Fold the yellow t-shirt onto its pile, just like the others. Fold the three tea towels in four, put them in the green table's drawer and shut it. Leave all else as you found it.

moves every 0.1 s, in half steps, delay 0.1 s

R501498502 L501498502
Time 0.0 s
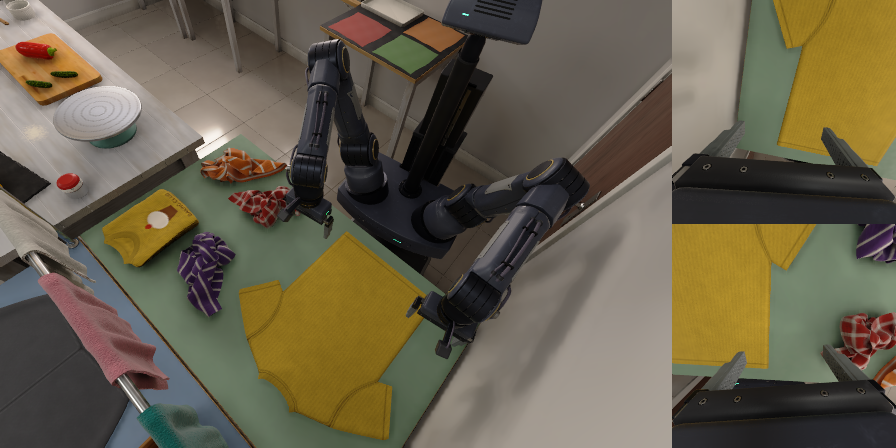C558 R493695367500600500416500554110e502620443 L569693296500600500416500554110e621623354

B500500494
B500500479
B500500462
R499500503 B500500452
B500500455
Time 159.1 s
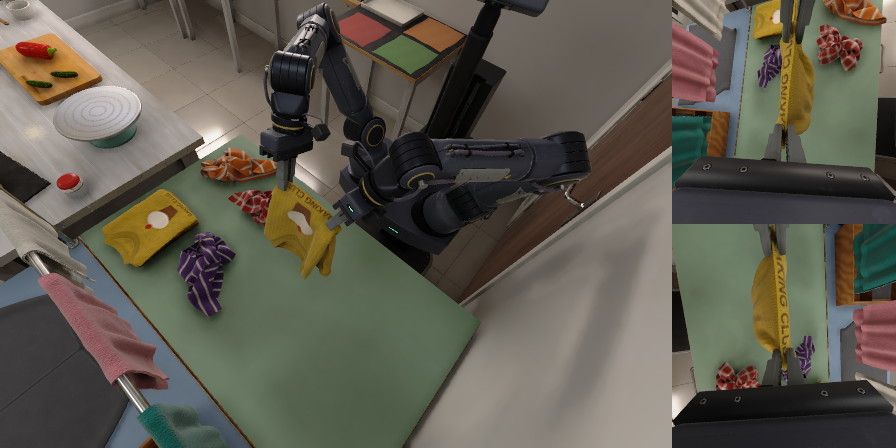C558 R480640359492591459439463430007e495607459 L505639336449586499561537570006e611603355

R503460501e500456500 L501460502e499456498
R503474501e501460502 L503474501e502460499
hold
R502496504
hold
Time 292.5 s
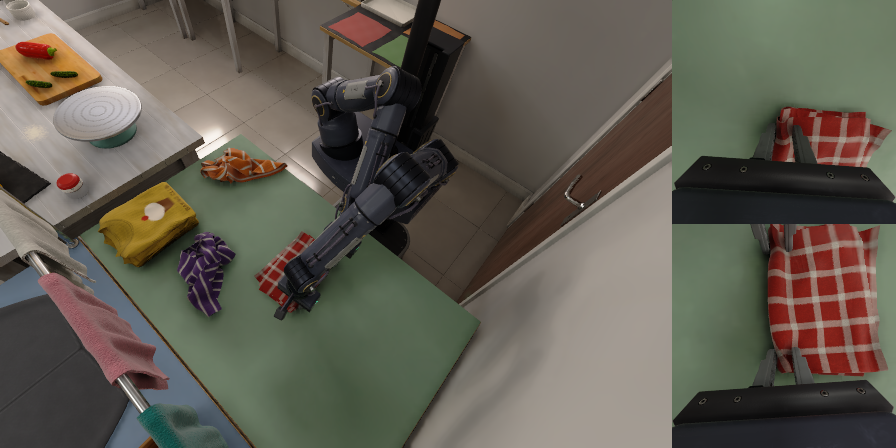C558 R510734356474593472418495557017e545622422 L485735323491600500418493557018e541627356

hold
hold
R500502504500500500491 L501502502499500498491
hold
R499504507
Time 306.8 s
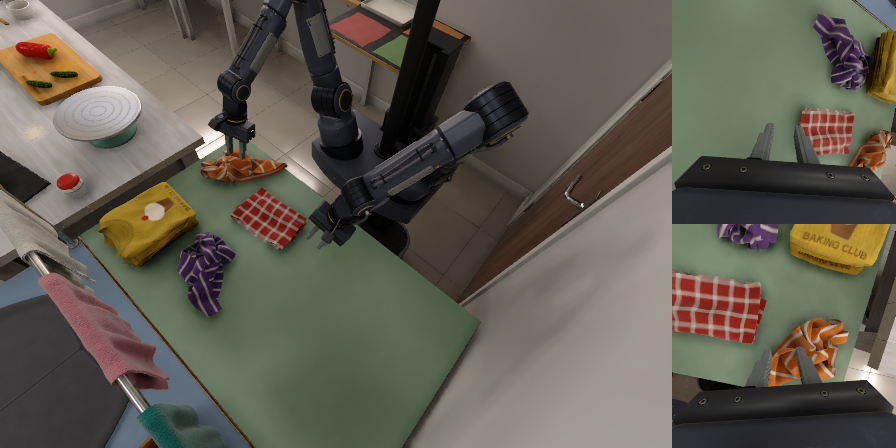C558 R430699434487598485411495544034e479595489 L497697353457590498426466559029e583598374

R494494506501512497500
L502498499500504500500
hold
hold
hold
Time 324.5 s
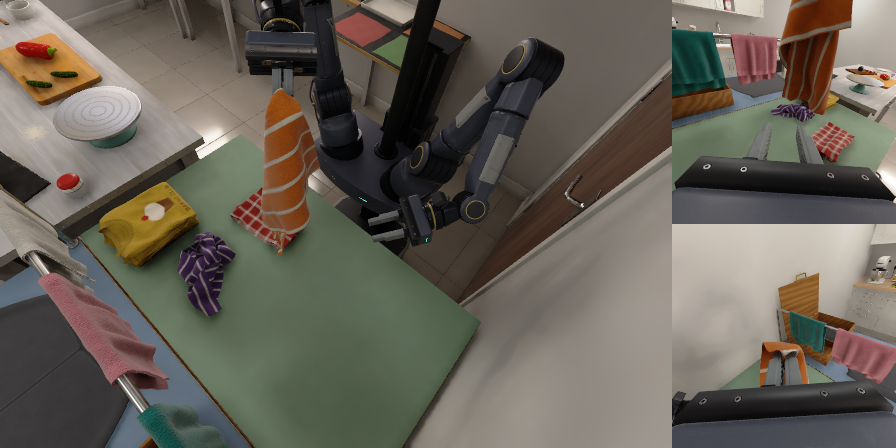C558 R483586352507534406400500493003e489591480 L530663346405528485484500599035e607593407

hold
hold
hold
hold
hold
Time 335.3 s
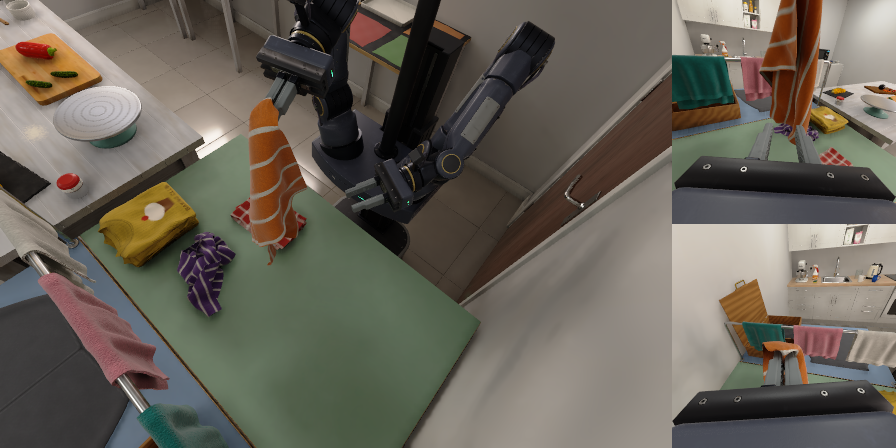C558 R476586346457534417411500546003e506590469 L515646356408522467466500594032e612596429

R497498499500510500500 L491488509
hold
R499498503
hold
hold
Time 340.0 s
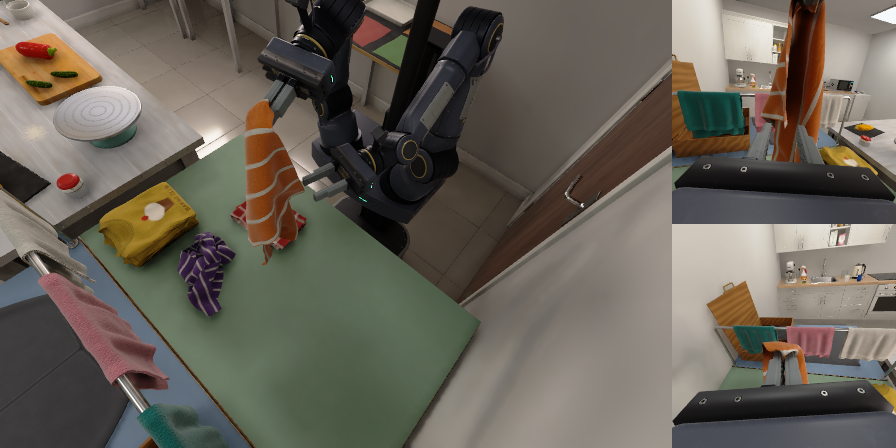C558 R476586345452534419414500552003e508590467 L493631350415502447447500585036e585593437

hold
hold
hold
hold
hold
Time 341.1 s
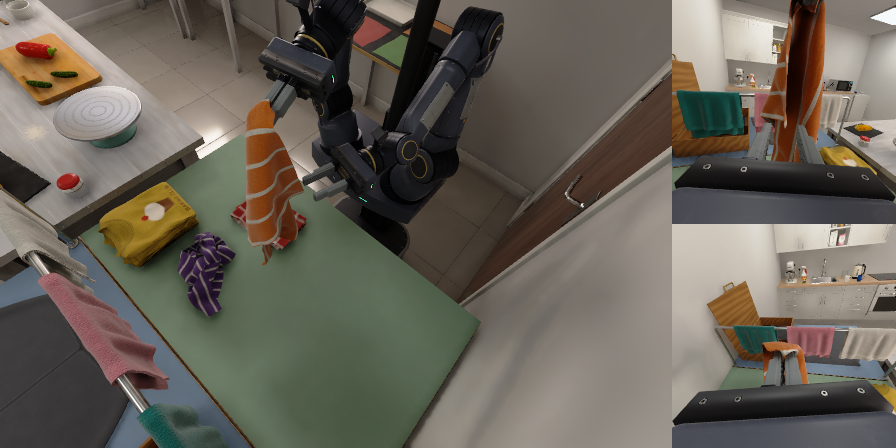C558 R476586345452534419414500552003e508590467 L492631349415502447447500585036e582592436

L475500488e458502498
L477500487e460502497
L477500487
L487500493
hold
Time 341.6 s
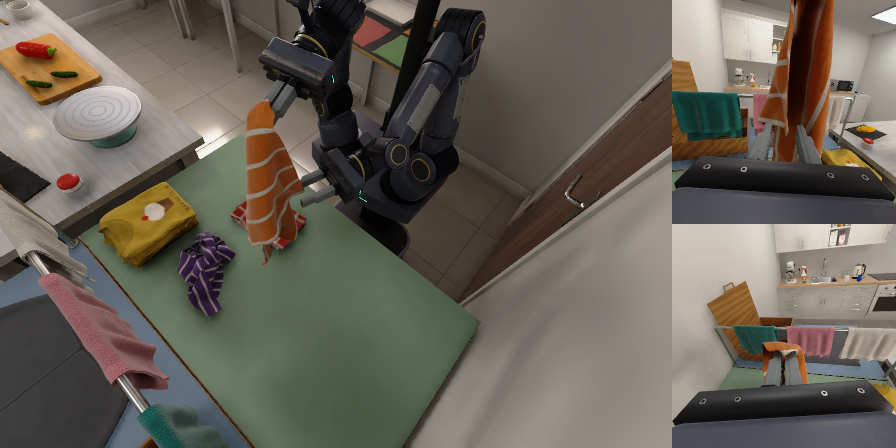C558 R476586345452534419414500552003e508590467 L486631345415502447447500585033e573593435

hold
L501498502500500500489
hold
hold
hold
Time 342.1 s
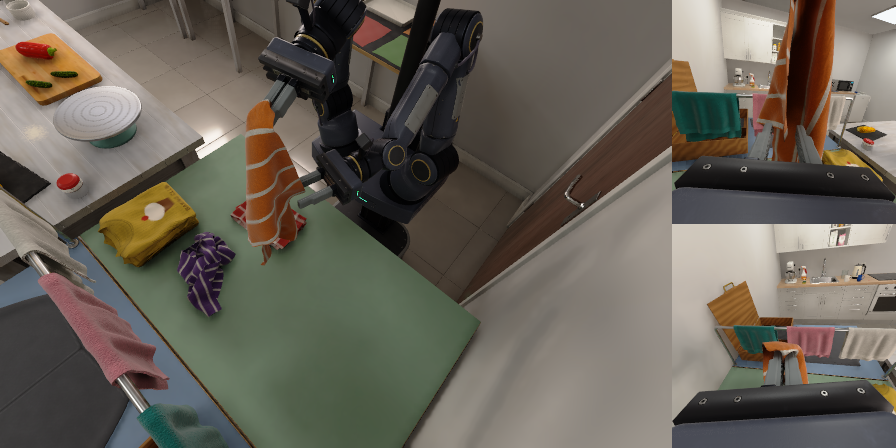C558 R476586345452534419414500552003e508590467 L486631345415502447447500585033e573593434

hold
hold
L502498504500500500489
hold
hold
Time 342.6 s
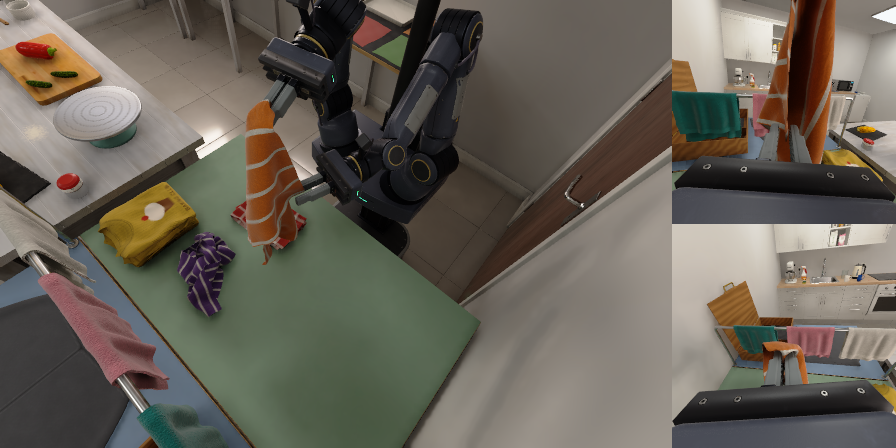C558 R476586345452534419414500552003e508590467 L486631345415502447447500585011e573593435

hold
L501500502498500501489
hold
hold
hold
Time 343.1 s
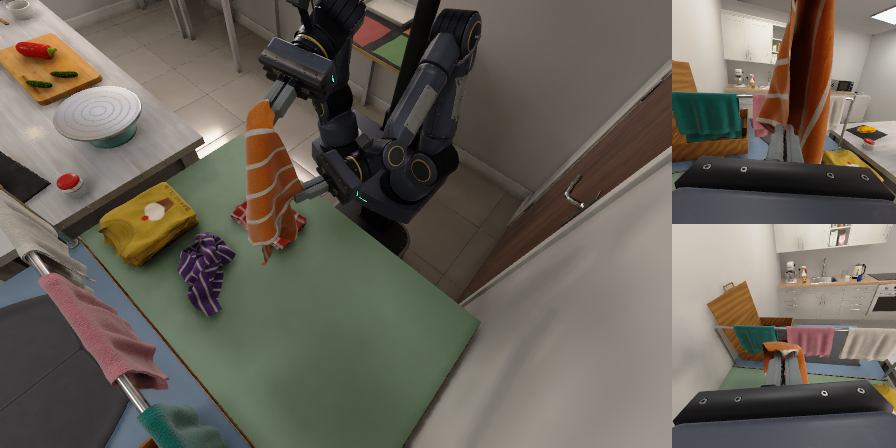C558 R476586345452534419414500552003e508590467 L486631345415502447447500585002e572593435

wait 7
L503498501
L504496503
hold
hold
hold
hold
hold
L501498502
hold
hold
hold
hold
Le516494487
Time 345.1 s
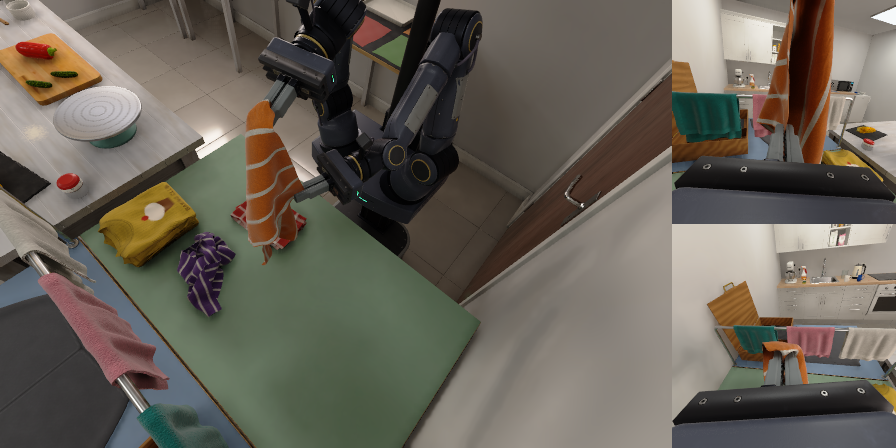C558 R476586345452534419414500552003e508590467 L486631345415502447447500585002e572593435

Le528490476
R501498502501500502500 L503498501e532490471
R500500500505498504500 L506498494501502497500e522492474
R497502499506496506500 L508498486499504494500e520494473
R496506497508494507500 L510498481498506492500e520494469
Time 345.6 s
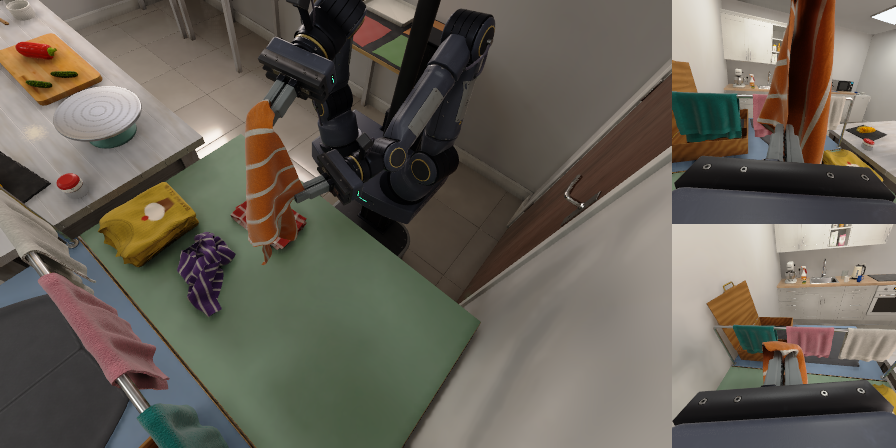C558 R475586345452535420414498551003e507590466 L487631344415503448448501585002e579591429

R495508496509492509500 L512498480498506492500e521494468
R495506496509492509500 L514496476498508492500e520494466
R494506497512492509500 L514496476497508490500e528494460
R494508497513490511500 L515496474497508490500e542496448
R494510494513490511500 L515496474497508490500e552498440
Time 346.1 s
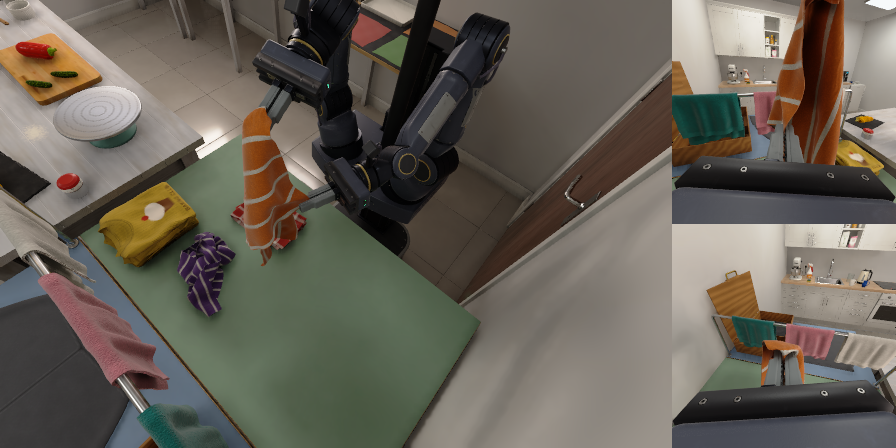C558 R473588343454539420411486544003e505590464 L489631338412509453454506588002e586589418

R494510494513490511500 L516496471498510488500e558504435
R493512492513490511500 L516494471498510488500e561508433
R493512492514490513500 L516494471498510488500
R494512494517488514500 L515494469496512488500
R494514494517488514500 L516494466495512487500
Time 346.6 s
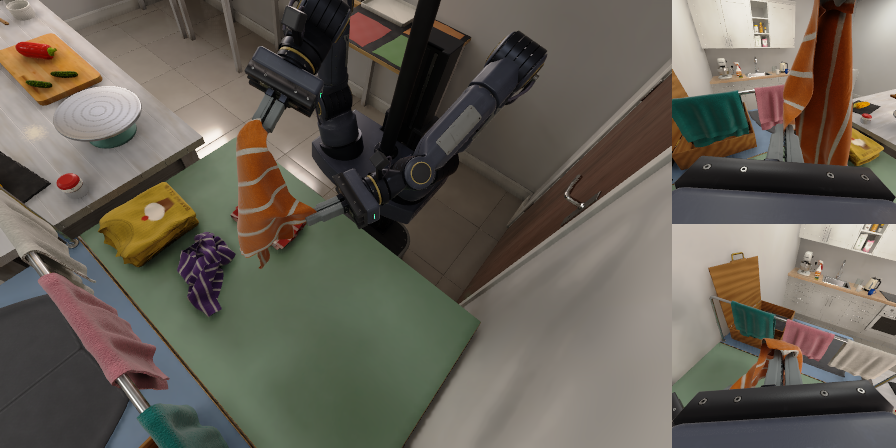C558 R472591341457544421410472533003e503591461 L493630330410517460462512592002e600592402

R492514493516488512500 L518494465495510487500
R492516493516488512500 L517492468497510486500
R492516493517488514500 L517492468497512486500
R493516490517488514500 L518492465497512486500
R494516489517486514500 L518492465494512485500
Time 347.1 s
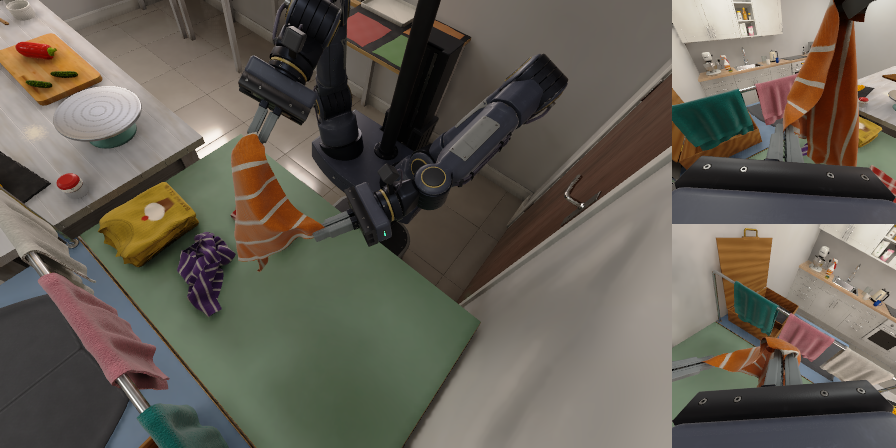C558 R470596338460551423411457518003e500593456 L497628320409527469473519595002e608596389

R492518493516484516500 L518492465484514479500
R493518495517480518500 L518492465477514474500
R492520493517480518500 L518490465471514472500
R491520491516478516500 L518490465470514471500
R493520492514480517500 L517488464471516472500
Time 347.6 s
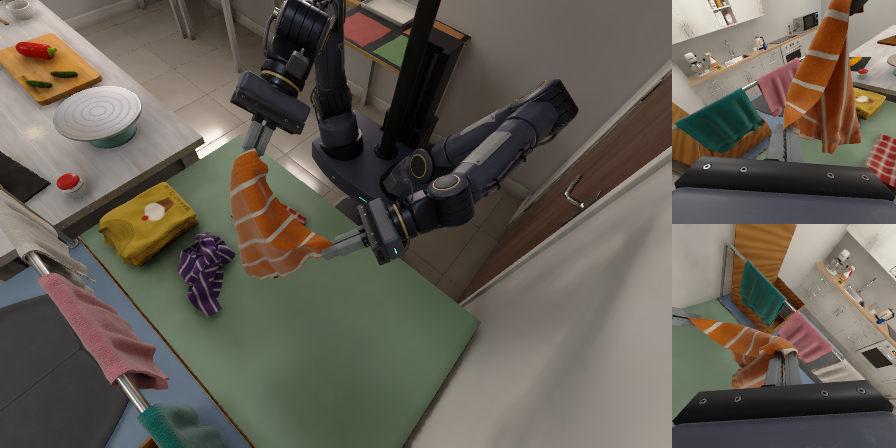C558 R468601335464556425418443497003e497594452 L502626310412540474490538592002e609600380

R493518495514480517500 L516488466472514474500
R494520494516480516500 L515486469473514476500
R492520493515480515500 L513486470472514474500
R494522494513482516500 L513486470475514475500
R494522494513482516500 L513486470476512477500
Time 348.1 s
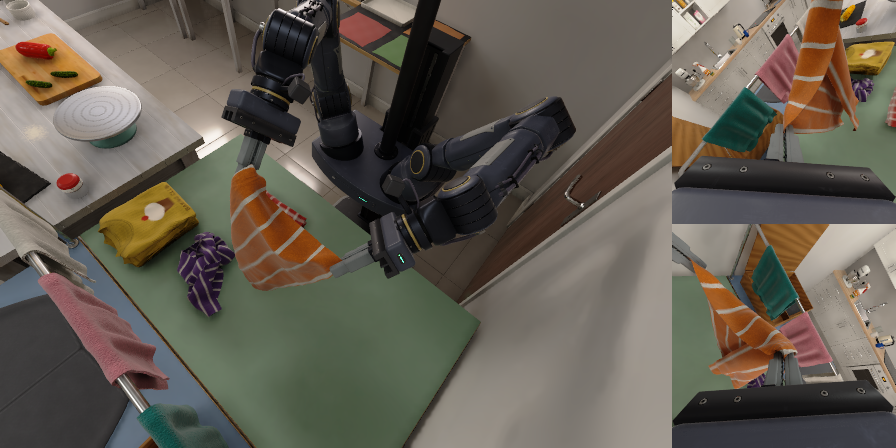C558 R466607332469561427429434475003e494596449 L506623301420554474513558580002e606603372

R497520495512484514500 L513484473477512478500
R495518496512484514500 L509484475478512480500
R495520496511484512500 L510484476480510479500
R497520495511486512500 L508484477481510481500
R497518495510488510500 L507484480482510483500
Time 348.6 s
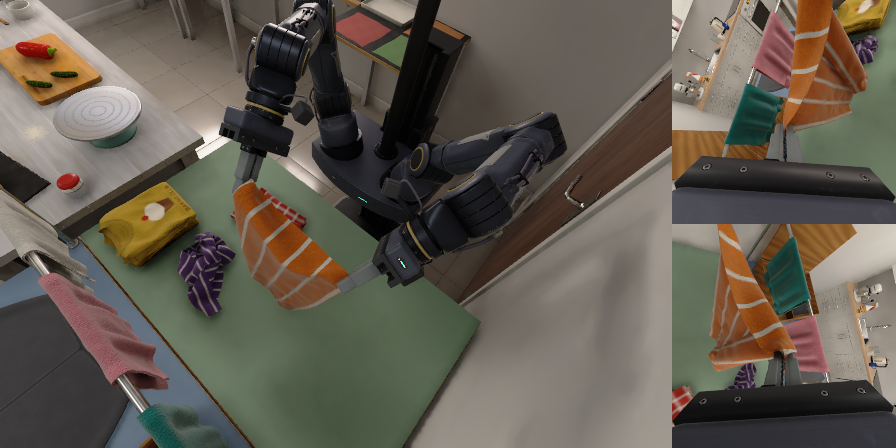C558 R465612330472565430443430457003e492598445 L509620293428563471533567566002e601606365

R500516496510488510500 L506486481482510484500
R498516496507488510500 L506486485483508486500
R499514498507490508500 L503488489486506487500
L503492496
R499502503501498502500 L500496500
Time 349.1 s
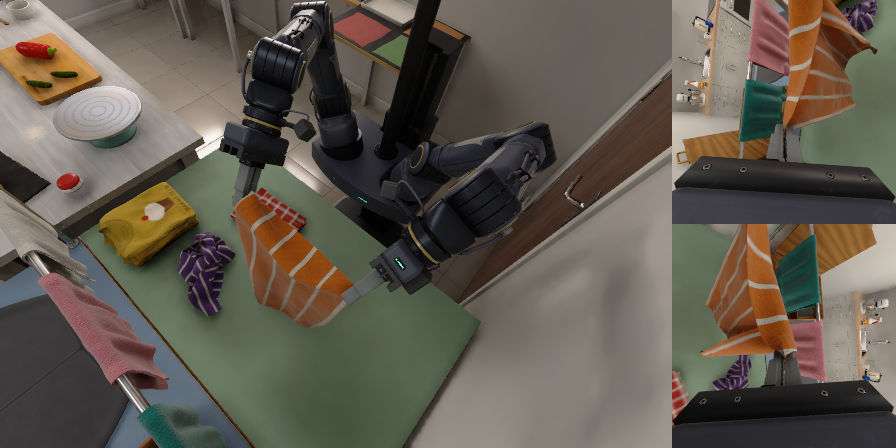C558 R465617328473568432453429447003e491599443 L510617289435568467546570554002e597607362

R500498504
hold
L500498504
hold
hold
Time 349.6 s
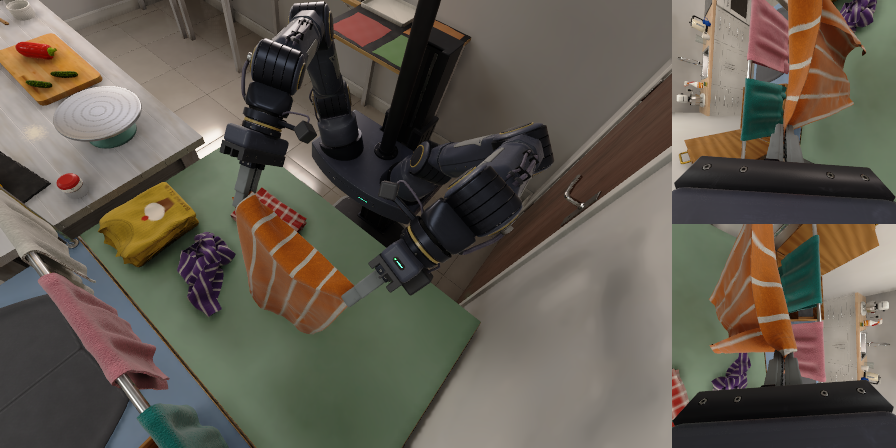C558 R465617328473568432454429447003e491599443 L511617288435568467546570554002e597607362

hold
hold
hold
hold
hold
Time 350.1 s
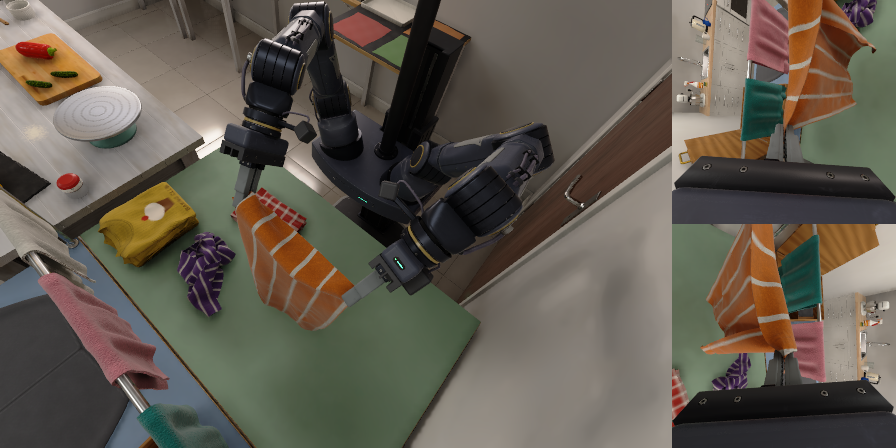C558 R465617328473568432454429447003e491599443 L511617288435568467546570554002e597607362

hold
hold
hold
hold
hold
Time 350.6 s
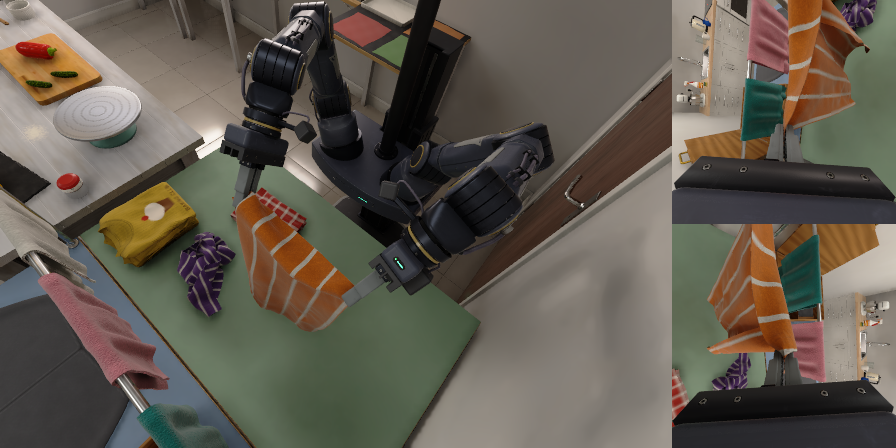C558 R465617328473568432454429447003e491599443 L511617288435568467546570554002e597607362

hold
hold
hold
hold
hold
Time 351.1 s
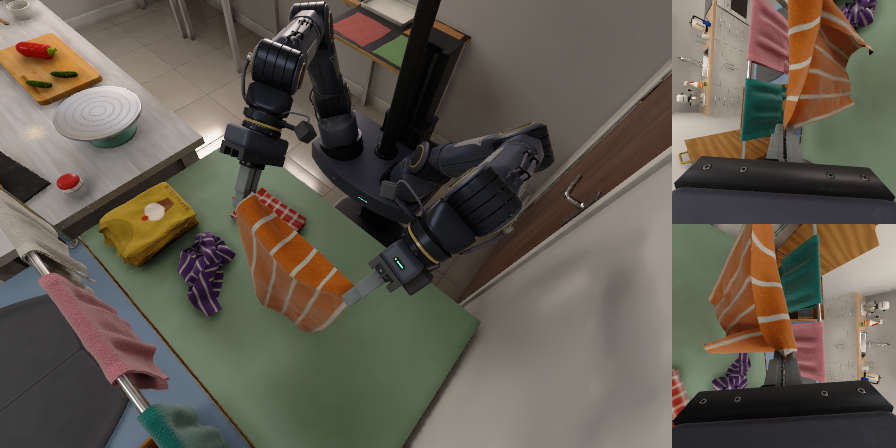C558 R465617328473568432454429447003e491599443 L511617288435568467546570554002e597607362

hold
hold
hold
hold
hold
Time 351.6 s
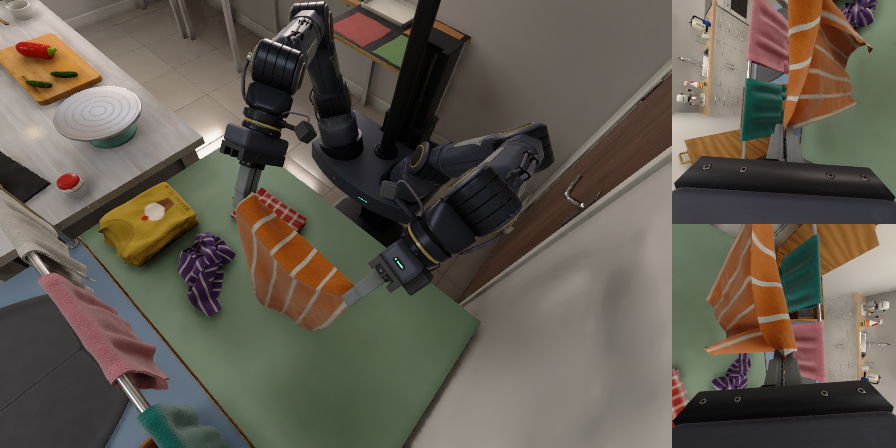C558 R465617328473568432454429447003e491599443 L511617288435568467546570554002e597607362

hold
hold
hold
hold
hold
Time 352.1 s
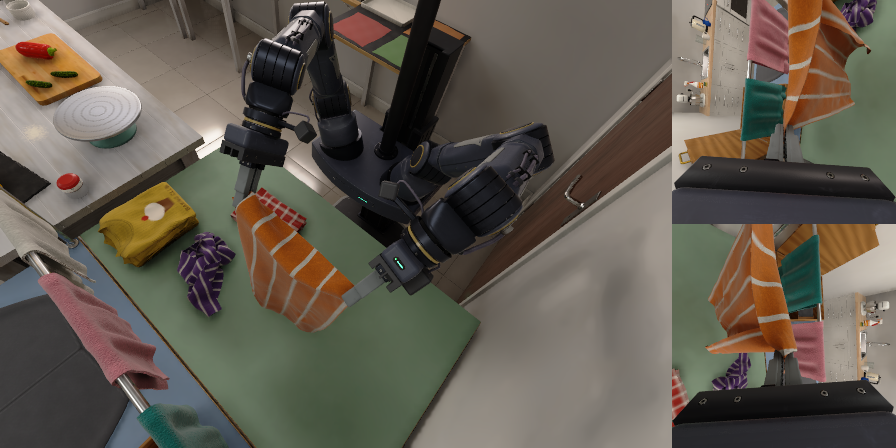C558 R465617328473568432454429447003e491599443 L511617288435568467546570554002e597607362

hold
hold
hold
hold
hold
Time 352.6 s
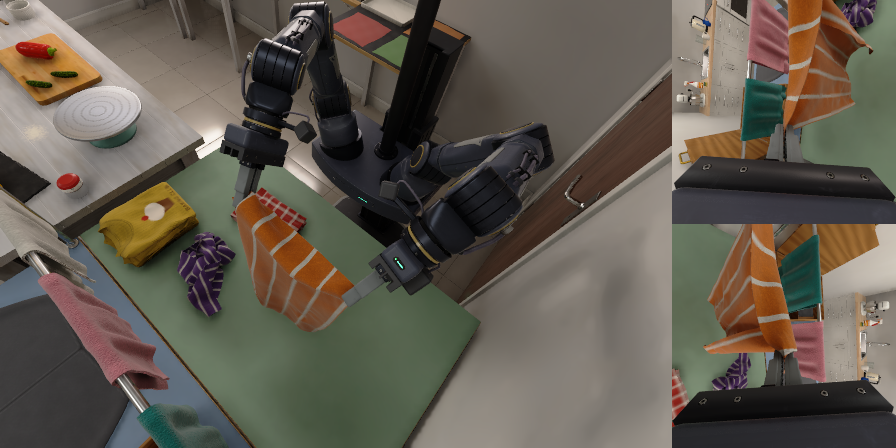C558 R465617328473568432454429447003e491599443 L511617288435568467546570554002e597607362

hold
hold
hold
hold
hold
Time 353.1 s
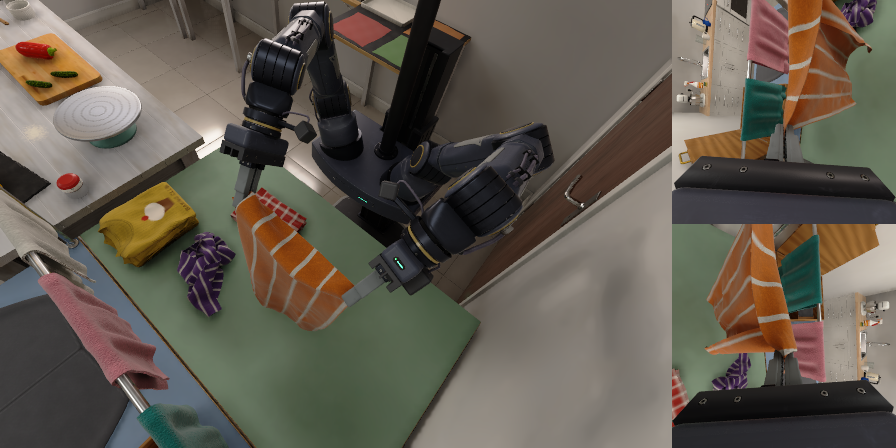C558 R465617328473568432454429447003e491599443 L511617288435568467546570554002e597607362

R498500505506500506500 L501498502
R497500506512500514500 L503498501
R498500505514500517500 L504498500
R498500505514500517500 L504500500
R497498506514500517500 L503500501
R495500507513500516500 L503500501
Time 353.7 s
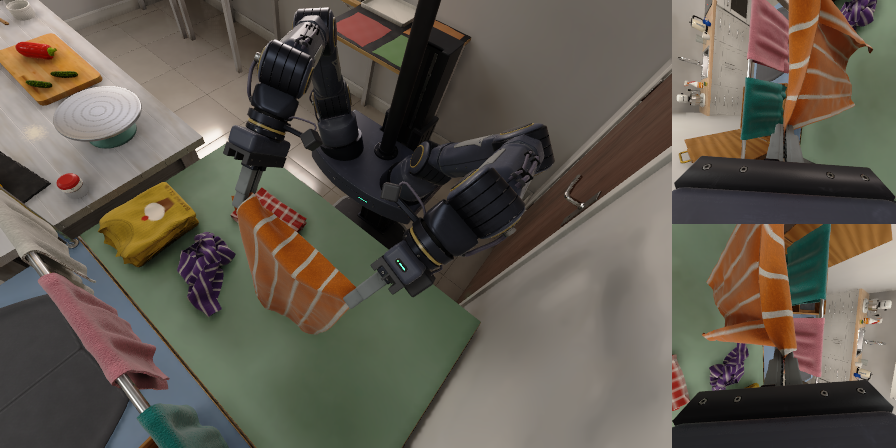C558 R464617329465571439462430439003e495601438 L511617288435568467546570554002e597607362

R495500507513500516500 L504498500
R497500506512500518500 L504498500
R497498506512500518500 L504498500
R497500506514500517500 L504500500
R495498507513500516500 L504500500
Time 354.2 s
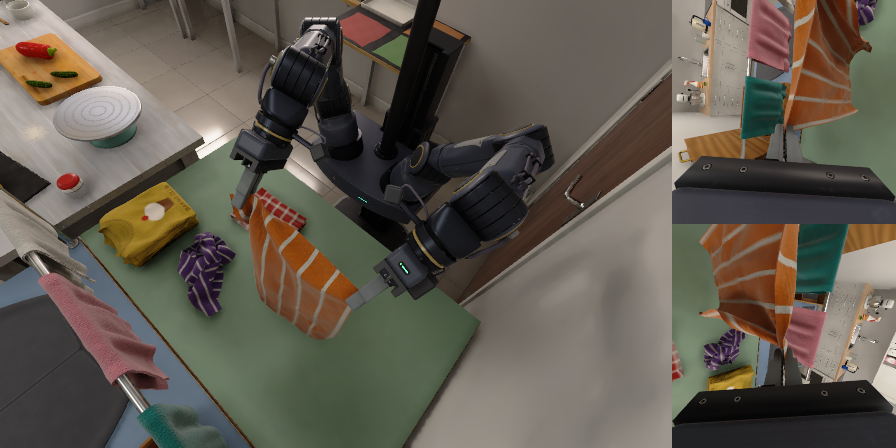C558 R463618330454572448473432431003e498603433 L512617287435568467546570554002e597608362

R497500506513500516500 L503500501
R498498508514500517500 L503498501
R497498506513500516500 L503498501
R497498506507500510500 L503498501
hold
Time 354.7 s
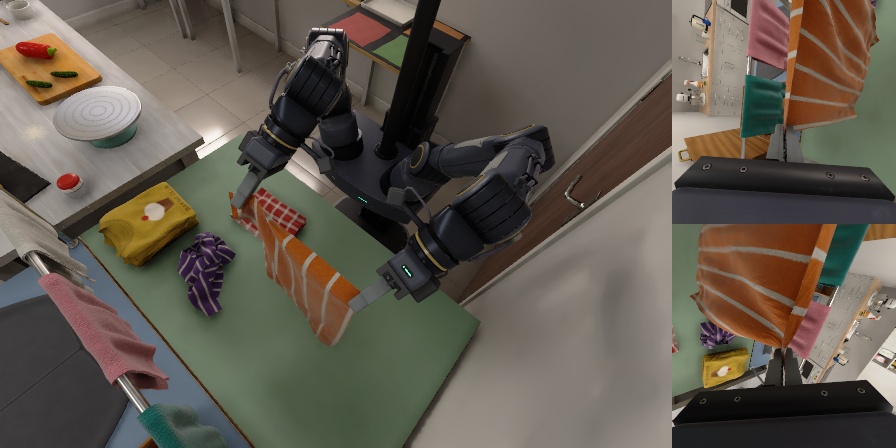C558 R462618330444570456482438424003e501606429 L513618286435568467546570554002e597608361

L502498504
hold
hold
hold
hold
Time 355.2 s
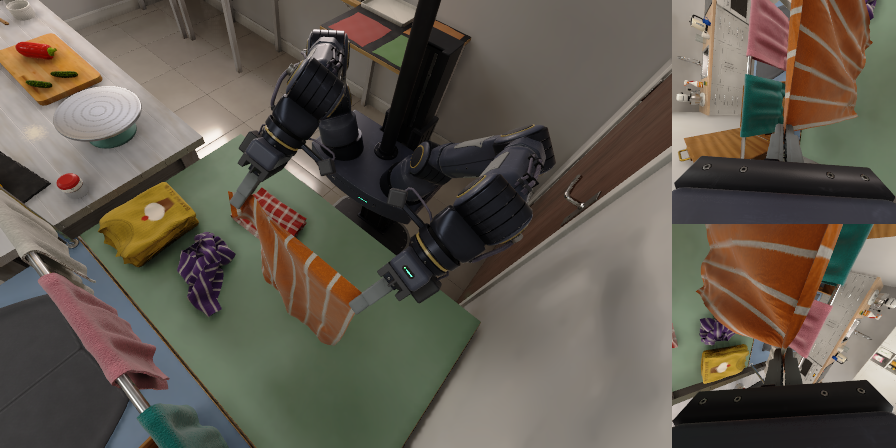C558 R462618330444570456482438423003e501606429 L513618286435568467546570554002e597608361

hold
hold
hold
hold
hold
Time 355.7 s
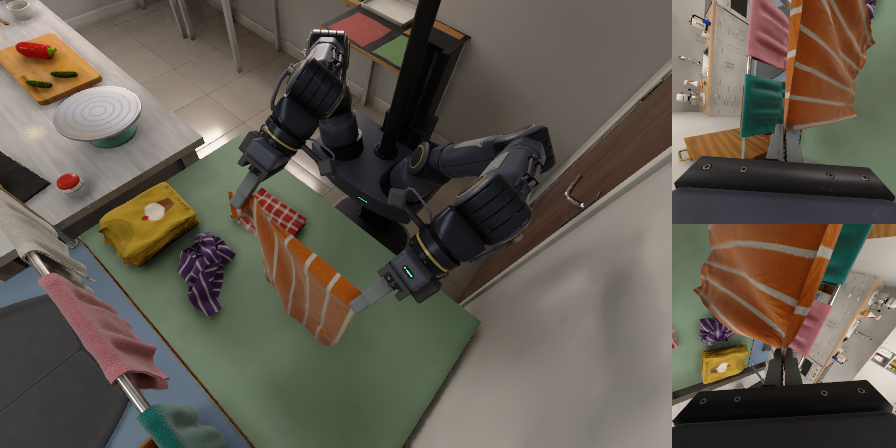C558 R462618330444570456482438423003e501606429 L513618286435568467546570554002e597608361

hold
hold
hold
hold
hold
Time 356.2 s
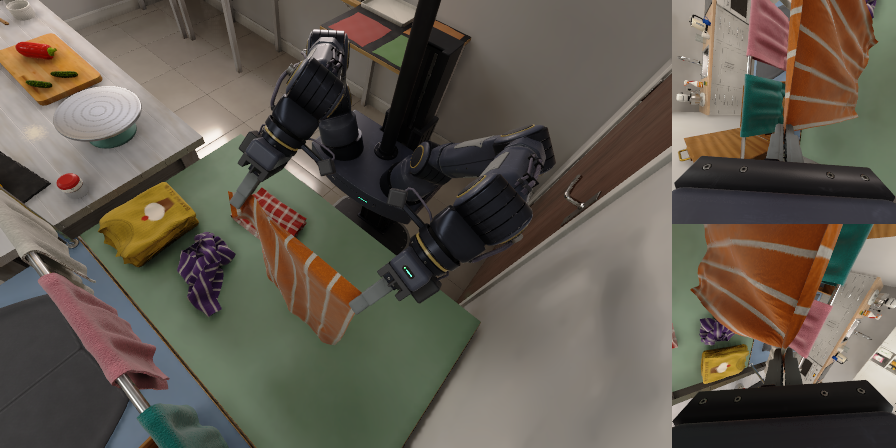C558 R462618330444570456482438423003e501606429 L513618286435568467546570554002e597608361

hold
hold
hold
hold
hold
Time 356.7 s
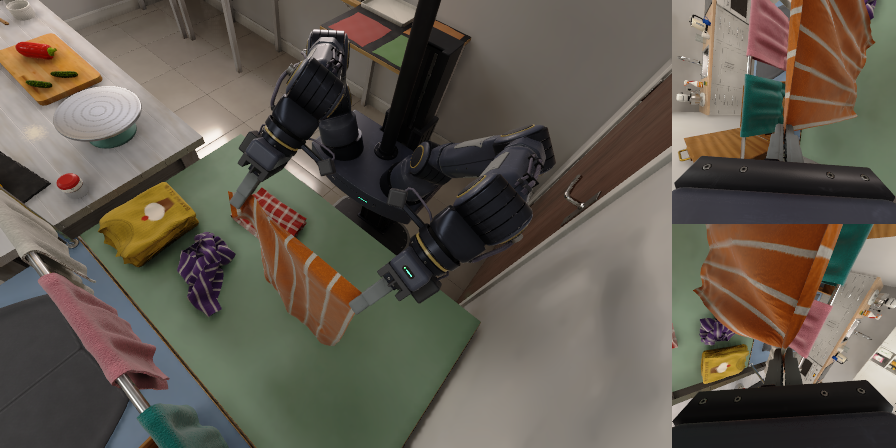C558 R462618330444570456482438423003e501606429 L513618286435568467546570554002e597608361

hold
hold
hold
hold
hold
hold
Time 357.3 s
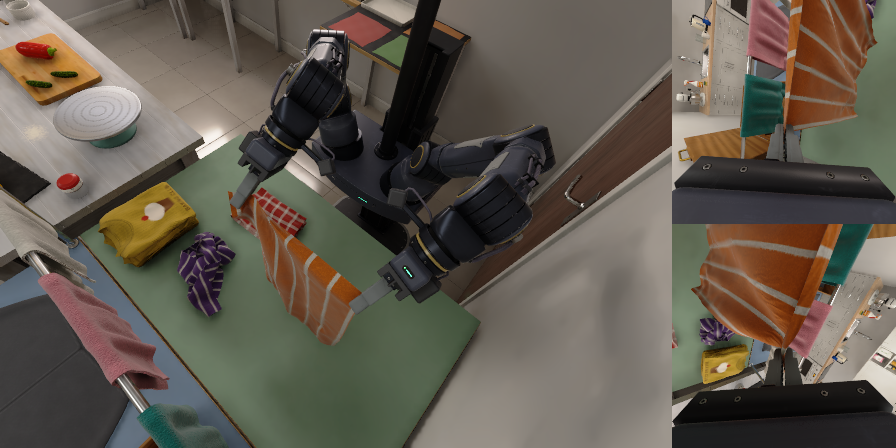C558 R462618330444570456482438423003e501606429 L513618286435568467546570554002e597608361

hold
R484516488497500504500 L486516487496502502500
R471536472496500505500 L471534472495502503500
R470552471 L470550471495500503500
R481552485498500501500 L484548484
R501548506502500499500 L504548507504500498500
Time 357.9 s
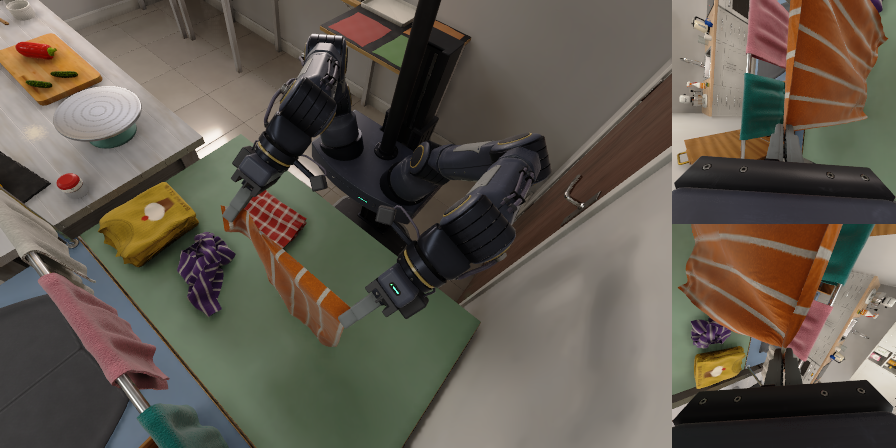C558 R458625325442568455484437425003e500607427 L508625281434566465545572552002e597611358

R516546525508500493500 L518546524508500493500
R530542538510500490500 L532542537510500490500
R536540546512500489500 L539536547512500489500
R541540551514500488500 L544536551514500488500
R541540551514500488500 L544538551514500488500
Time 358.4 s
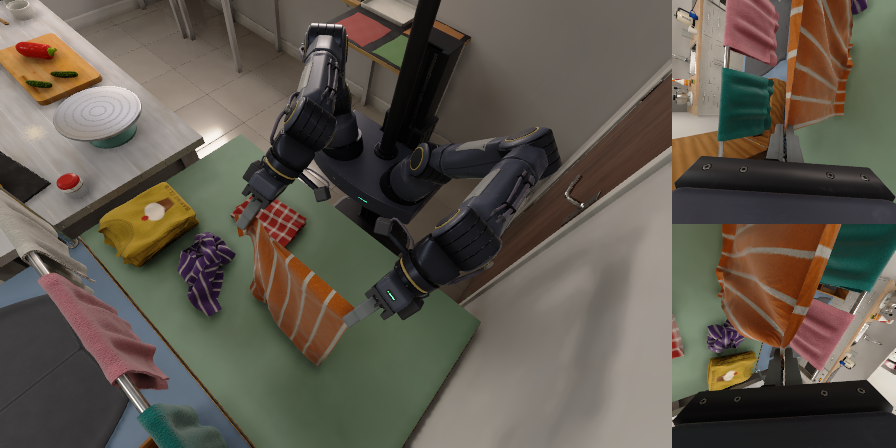C558 R464637332447575461480444420003e501602434 L515637288438573471549565558002e603607364

R539542552512500489500 L542542552513502486500
R539540552510500490500 L541540551512502489500
R538542550510500490500 L541540551510500490500
R540542549512500489500 L543542550510500490500
R540542549513500491500 L543542550512500489500
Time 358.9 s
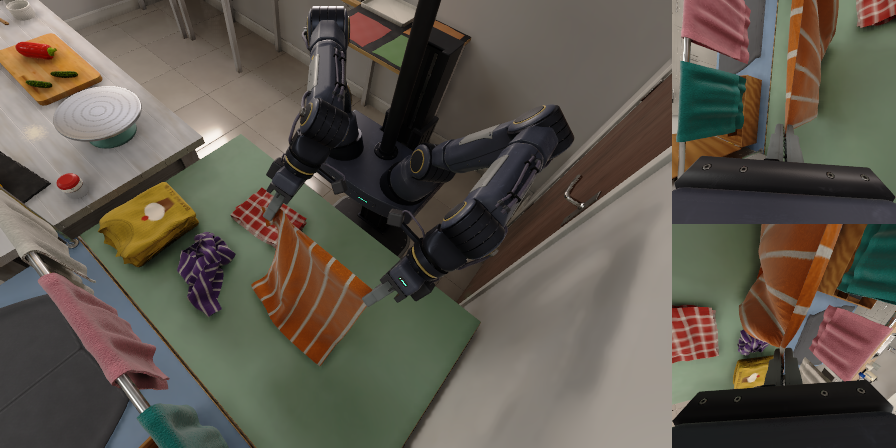C558 R474648344454583469475454415003e501598442 L525648300445581479555554564002e607602374

R540542549511500492500e509490520 L542542548512500489500
R538544550510500490500e509490520 L543542550512500489500
R538540550510500490500 L541540551510502490500
R538542550510500490500 L541540551510502490500
R540542549510500490500 L543540550510500490500
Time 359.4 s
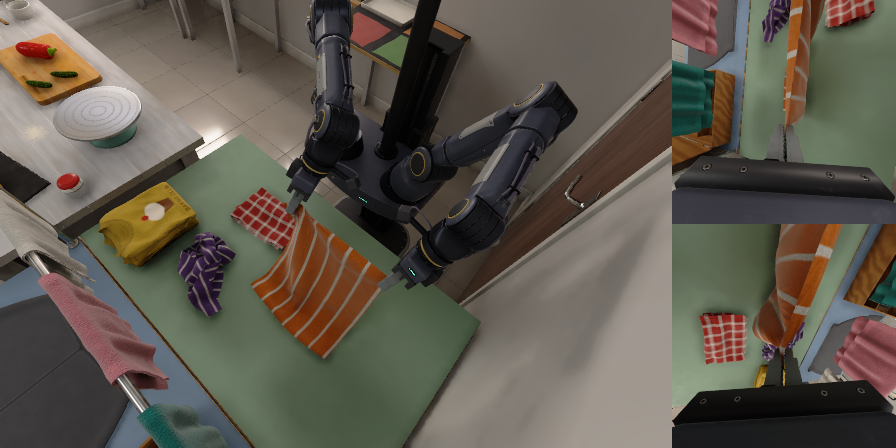C558 R484659356461589477472465411003e502595448 L535659312452587487559543568002e608598384

R541540551511500492500 L543540550512500489500
R542540552513500491500 L544540551512500489500
R541540551510500490500 L543538550511500492500
R540540549510500490500 L541538551511500492500
R541538551510500490500 L541538551510500490500
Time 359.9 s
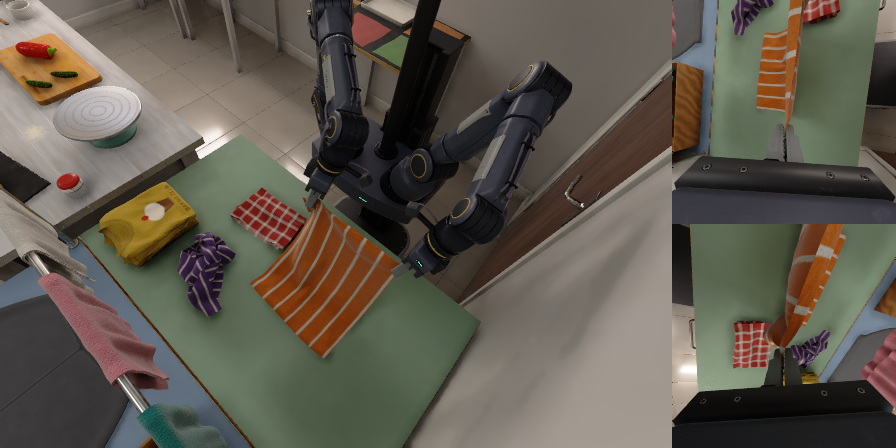C558 R495670368469594485469476408003e502594452 L546669324459591496562531572002e605594394

R541540551511500492500 L543538550510500490500
R540540549511502492500 L542538548510500490500
R540540549511500492500 L543540550510500490500
R541540551510500490500 L543540550510500490500e482492521
R537536548509500491500 L539534547510500490500
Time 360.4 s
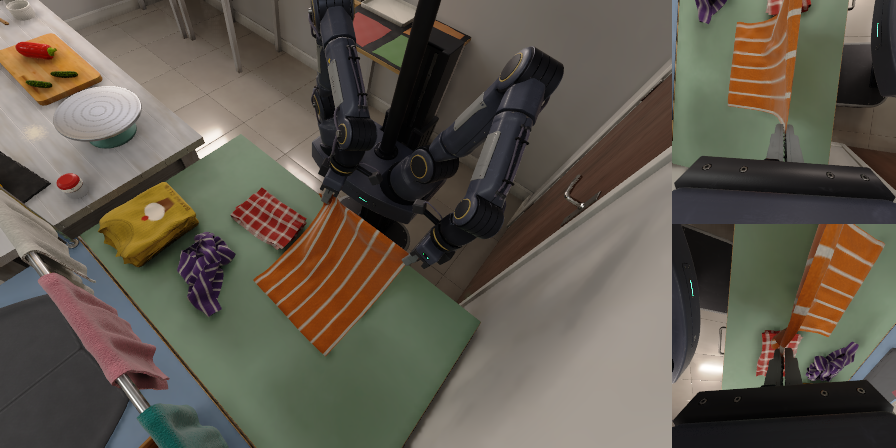C558 R505680380476597495468487406003e503593454 L557680336467594504564519574002e602592401

R524522532506500494500 L524522532
R509508513
R502500504502500499500
hold
L501498502
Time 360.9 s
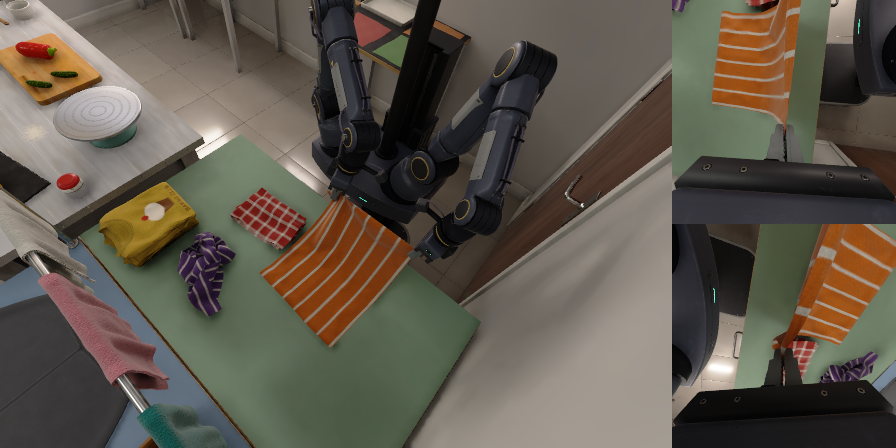C558 R510685385480598499467492406003e503593454 L561684341471595508565514575002e600592402

hold
hold
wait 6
R484526491509500491500 L485524490511500492500
R467548477518500483500 L467548477518500483500
R449550460522500481500 L449550457520500482500
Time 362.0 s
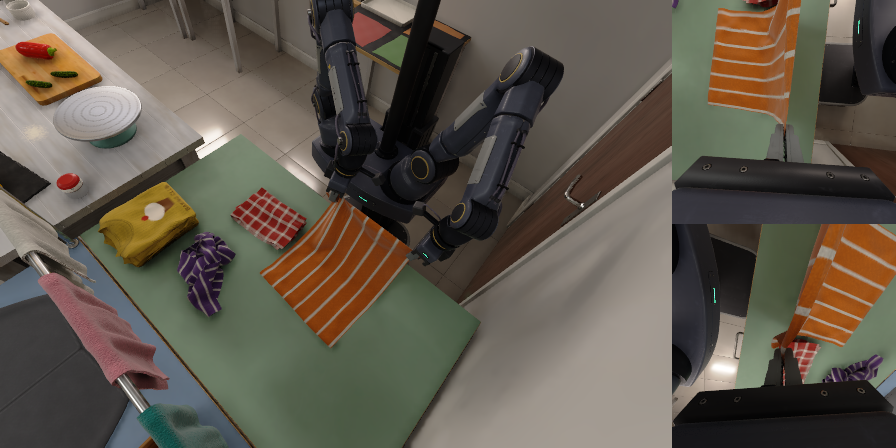C558 R507689383485599505467500406003e501595448 L558689339476596514565505576002e607596390

R441534455518500483500 L439532451518500483500
R437524455516500484500 L435522451516500484500
R438522456516500487500e471544434 L436522453515500485500
R440526457512500489500e474548435 L439526454512500489500
R446532459510500490500 L442532456510500490500
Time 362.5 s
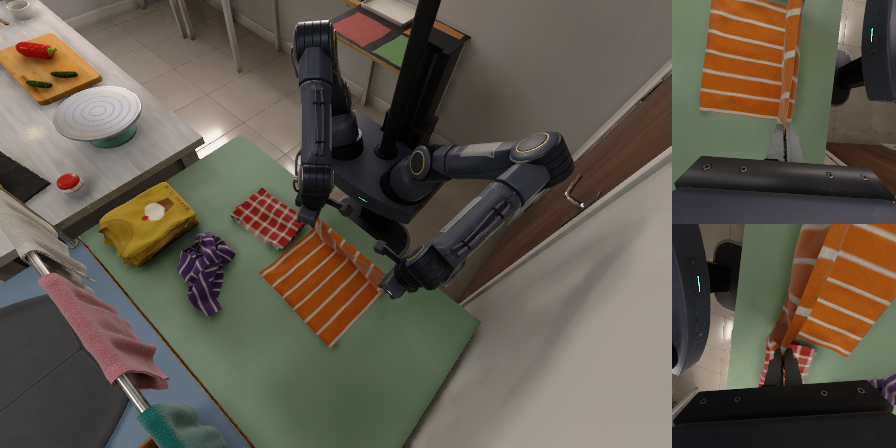C558 R492697370498598520468518407003e493606430 L542697325488595529565486575002e606616356

R447534461509500491500 L446534459509500491500
R448536462510500493500 L447534461509500491500
R451536465508500493500 L450536463510500493500
R458538468506500494500 L457538467508500493500
R462540473504500495500 L461540471504500495500
